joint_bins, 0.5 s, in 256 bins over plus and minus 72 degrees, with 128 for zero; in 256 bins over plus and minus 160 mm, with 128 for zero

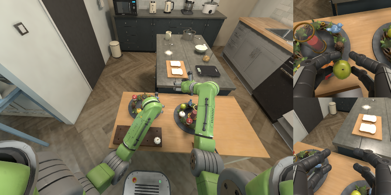R joints 10 -21 78 61 49 -82 86, 657 -194 1087, 77 28 -58, 34 -94 0, 45, tips 18 -30 146, 18 31 146, -18 32 147, -18 -31 146. L joints -33 -6 37 93 24 -109 141, 534 -38 974, 55 -13 -82, -23 -97 0, 15, tips 18 20 145, 18 -10 143, -18 -26 147, -18 26 147. Torso joints 755. Base. Head 3 50. Camera 110 3 1597, 63 3 -77, 5 -100 0

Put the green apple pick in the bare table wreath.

128 128 128 128 128 128 128 93 128 128 128 128 128 128 128 128 128 128 128 128 147 162 121 95 136 139 103 28 128 128 128 128 128 128 128 128 128 128 128 128 128 128 128 128 128 128
